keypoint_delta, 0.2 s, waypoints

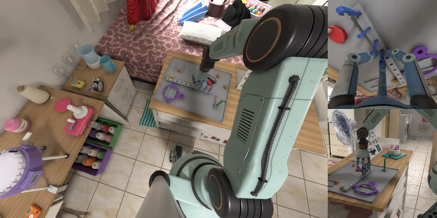R 227 636 433, 0 100 0, -99 0 -17, 19, tips 0 -18 146, 15 9 146, -15 9 147. Base. Camera 704, 0 93 36, 100 0 0

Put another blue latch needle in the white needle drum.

R500500500492499499508499501t500504500i496498500m504498500
